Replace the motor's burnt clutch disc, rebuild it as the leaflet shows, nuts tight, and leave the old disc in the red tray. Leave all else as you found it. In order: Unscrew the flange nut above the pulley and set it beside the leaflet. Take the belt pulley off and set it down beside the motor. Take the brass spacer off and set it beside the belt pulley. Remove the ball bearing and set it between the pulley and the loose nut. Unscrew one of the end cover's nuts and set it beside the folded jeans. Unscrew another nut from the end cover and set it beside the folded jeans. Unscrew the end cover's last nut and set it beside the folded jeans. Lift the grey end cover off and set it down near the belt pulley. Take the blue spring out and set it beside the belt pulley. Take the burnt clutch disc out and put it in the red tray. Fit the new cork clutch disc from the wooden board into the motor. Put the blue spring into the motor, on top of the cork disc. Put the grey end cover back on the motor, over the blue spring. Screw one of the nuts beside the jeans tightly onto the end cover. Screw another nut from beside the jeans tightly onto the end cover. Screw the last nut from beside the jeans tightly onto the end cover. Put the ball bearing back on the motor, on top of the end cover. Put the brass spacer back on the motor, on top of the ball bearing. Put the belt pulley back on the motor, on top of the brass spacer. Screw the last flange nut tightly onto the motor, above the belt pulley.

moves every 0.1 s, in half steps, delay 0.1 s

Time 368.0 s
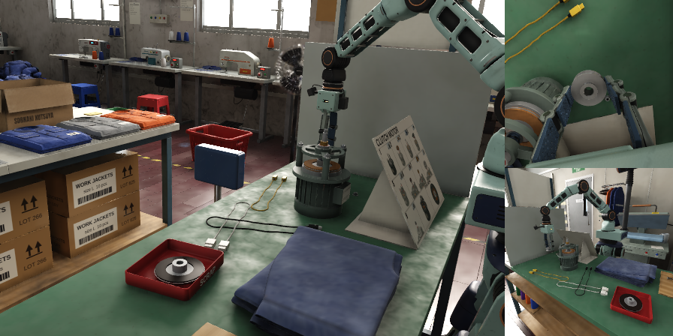C518 R565589601499600500552500586057e606475535

R491400458
R488412443
R482424427
R480438413
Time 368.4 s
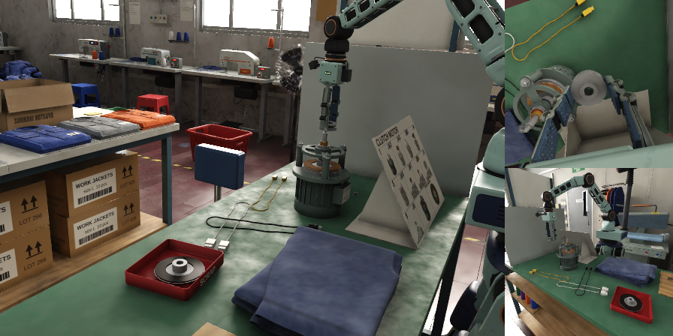C518 R563567592499600500552500586057e610464525

R480452404
R478470398
R477486400
R484512428
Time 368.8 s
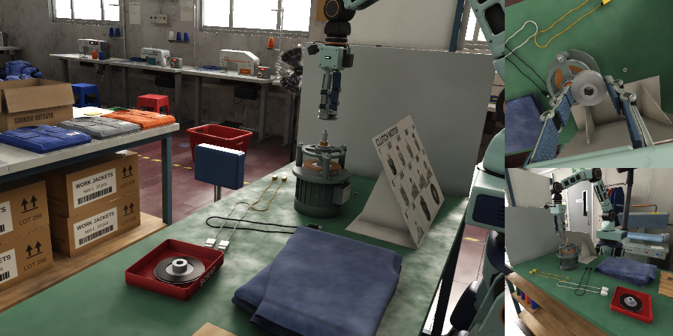C518 R558557572499600501552500586057e613454510

R490532460
R496528485498500499500
hold
hold
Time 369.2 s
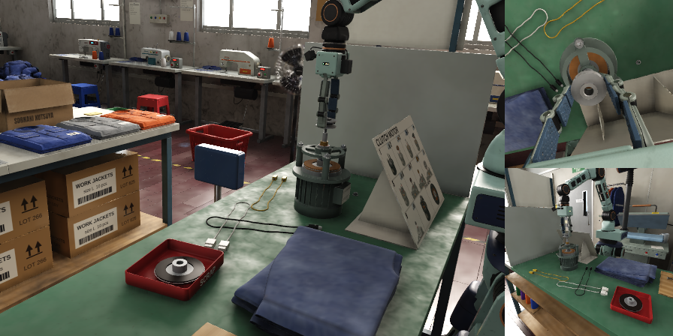C518 R556561561500600500552500586057e613452506

hold
R501500503
R500504500
R500508500
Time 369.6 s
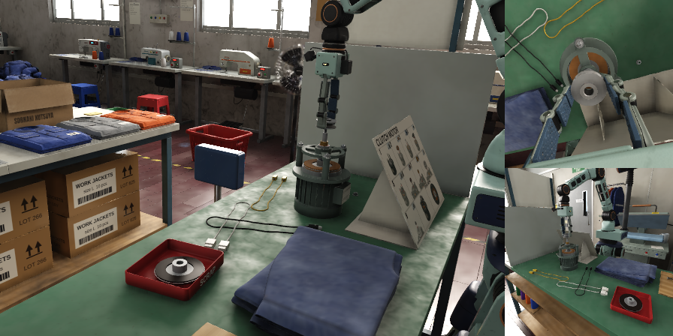C518 R556561561500600500552500586057e613452506

R498510499
R500510500
R500510500
R500510500
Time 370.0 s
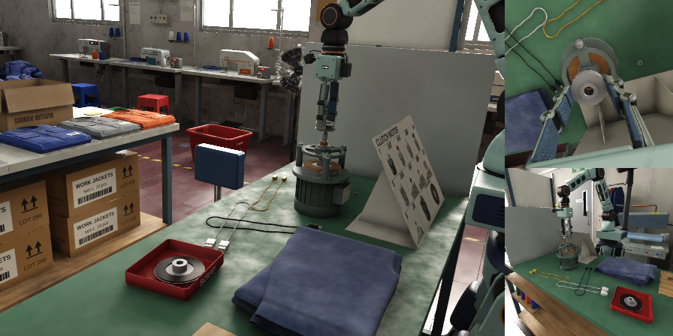C518 R556563561500600500552500586057e613453507

R500512500
R500512500
R500510500
R500510500
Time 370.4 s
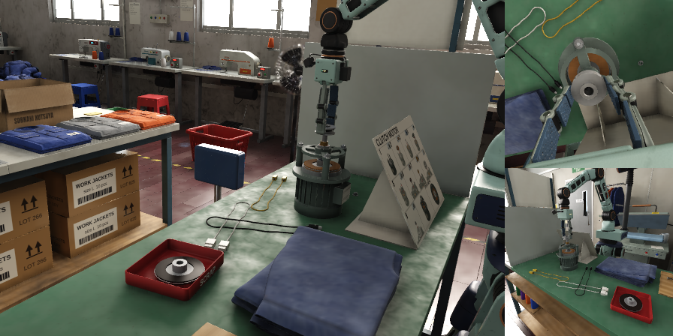C518 R556566561500600500552500586057e612453508

R500510500
R500510500
R500510500
R500510500
